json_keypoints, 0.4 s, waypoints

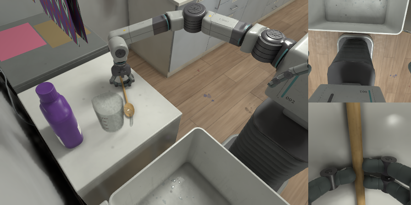R 497 -695 -2, 0 0 -100, -90 44 0, 5, tips 0 -13 128, 12 10 129, -12 10 129. L 413 -40 436, 0 0 -100, 0 -100 0, 126, tips 0 75 145, 12 -74 147, -12 -74 147. Camera 887 -43 805, -43 -45 -78, -76 65 4
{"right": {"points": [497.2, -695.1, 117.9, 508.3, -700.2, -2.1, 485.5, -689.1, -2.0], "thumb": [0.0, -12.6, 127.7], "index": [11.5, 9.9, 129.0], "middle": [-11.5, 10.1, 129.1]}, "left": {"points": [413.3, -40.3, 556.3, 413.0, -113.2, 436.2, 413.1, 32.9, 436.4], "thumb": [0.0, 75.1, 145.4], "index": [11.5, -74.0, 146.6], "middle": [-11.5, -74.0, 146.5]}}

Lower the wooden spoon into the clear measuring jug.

{"right": {"points": [503.3, -684.0, 181.3, 512.4, -695.3, 61.7, 494.1, -687.3, 61.2], "thumb": [0.0, 3.9, 117.0], "index": [11.5, -4.4, 121.0], "middle": [-11.5, -4.6, 121.1]}, "left": {"points": [413.5, -40.7, 556.3, 413.3, -113.7, 436.2, 413.3, 32.4, 436.3]}}
